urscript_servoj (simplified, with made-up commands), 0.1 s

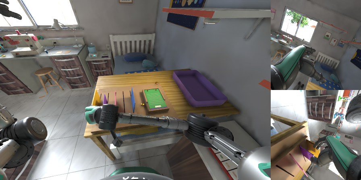R joints 50 10 -77 115 18 -73 -34, 371 163 153, 79 -1 -62, -20 94 -27, 35, tips 15 22 124, 23 72 125, 6 72 125, -10 40 66, -22 39 59. L joints 47 25 29 119 41 -86 51, 499 382 555, 76 -58 -31, -66 -66 -37, 96, tips 15 12 123, 21 -106 124, 4 -106 125, -13 -107 122, -28 -104 102. Torso joints 334. Base. Head -2 41. Camera 103 -2 556, 73 -2 -69, -3 -100 0
right: servoj([0.8718, 0.1822, -1.3447, 2.0109, 0.3113, -1.2803, -0.5847])
right: rq_move(162)
right: set_thumb([0.015, 0.022, 0.124])
right: set_index([0.023, 0.072, 0.125])
right: set_middle([0.006, 0.072, 0.125])
right: set_ring([-0.010, 0.040, 0.066])
right: set_little([-0.022, 0.039, 0.059])
left: servoj([0.8165, 0.4377, 0.5008, 2.0769, 0.7095, -1.4924, 0.8838])
left: rq_move(0)
left: set_thumb([0.015, 0.012, 0.123])
left: set_index([0.021, -0.106, 0.124])
left: set_middle([0.004, -0.106, 0.125])
left: set_ring([-0.013, -0.107, 0.122])
left: set_little([-0.028, -0.104, 0.102])
set_torso([0.334])
set_base([0.000, 0.000, 0.0000])
set_head([-0.0298, 0.7114])

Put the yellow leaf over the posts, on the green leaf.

right: servoj([0.8683, 0.1779, -1.3465, 2.0085, 0.2978, -1.2760, -0.5770])
right: rq_move(163)
right: set_ring([-0.010, 0.040, 0.065])
left: servoj([0.8199, 0.5212, 0.5050, 1.9874, 0.8741, -1.5641, 0.7016])
set_base([0.000, 0.000, 0.0002])
